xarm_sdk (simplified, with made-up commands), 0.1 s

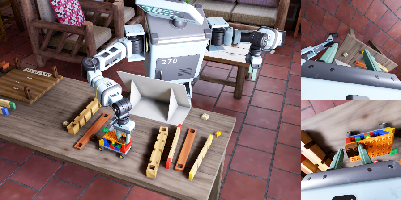R 538 -387 113, -1 -3 -100, -61 -79 3, 42. L 380 339 312, 1 -1 -100, 97 -26 1, 73. Base. Camera 1785 -447 1244, -80 13 -58, 18 98 -2
right.set_servo_cartesian([537.7, -386.7, 113.2, 178.0, -0.5, -37.9])
right.set_gripper_position(321)
left.set_servo_cartesian([380.1, 338.9, 311.8, 179.3, 0.3, 75.1])
left.set_gripper_position(562)
base.move(0.0, 0.0, 0.0)

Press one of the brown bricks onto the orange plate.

right.set_servo_cartesian([536.7, -386.7, 122.2, 178.1, -0.5, -37.9])
left.set_servo_cartesian([379.1, 334.9, 305.8, 179.3, 0.3, 72.6])
left.set_gripper_position(390)
